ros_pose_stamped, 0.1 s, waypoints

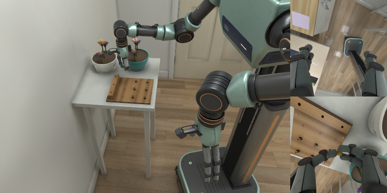R 507 -392 100, 0 -1 -100, 20 -98 1, 3, tips 0 -12 129, 12 8 130, -12 10 131. L 372 361 336, 0 0 -100, 0 -100 0, 126, tips 0 75 145, 12 -74 147, -12 -74 147. Base. Camera 586 713 931, -12 -71 -69, -98 19 -2
right_pose: {position: {x: 0.5069, y: -0.3924, z: 0.1000}, orientation: {x: 0.995, y: 0.100, z: 0.000, w: 0.003}}
right_gripper: {position: 0.0034}
right_thumb: {thumb_x: 0.0000, thumb_y: -0.0119, thumb_z: 0.1294}
right_index: {index_x: 0.0115, index_y: 0.0075, index_z: 0.1304}
right_middle: {middle_x: -0.0115, middle_y: 0.0096, middle_z: 0.1307}
left_pose: {position: {x: 0.3716, y: 0.3609, z: 0.3363}, orientation: {x: 1.000, y: 0.000, z: -0.001, w: 0.001}}
left_gripper: {position: 0.1261}
left_thumb: {thumb_x: 0.0000, thumb_y: 0.0751, thumb_z: 0.1454}
left_index: {index_x: 0.0115, index_y: -0.0741, index_z: 0.1465}
left_middle: {middle_x: -0.0115, middle_y: -0.0741, middle_z: 0.1465}
base: {forward: 0.0000, left: 0.0000, turn_left: 0.000}

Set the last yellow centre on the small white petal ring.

right_pose: {position: {x: 0.4818, y: -0.4324, z: 0.1595}, orientation: {x: 0.973, y: 0.231, z: -0.002, w: 0.002}}
right_gripper: {position: 0.0007}
right_thumb: {thumb_x: 0.0000, thumb_y: -0.0099, thumb_z: 0.1284}
right_index: {index_x: 0.0115, index_y: 0.0066, index_z: 0.1299}
right_middle: {middle_x: -0.0115, middle_y: 0.0074, middle_z: 0.1295}
left_pose: {position: {x: 0.3715, y: 0.3603, z: 0.3366}, orientation: {x: 1.000, y: 0.000, z: 0.000, w: 0.000}}
base: {forward: -0.0001, left: -0.0002, turn_left: 0.000}
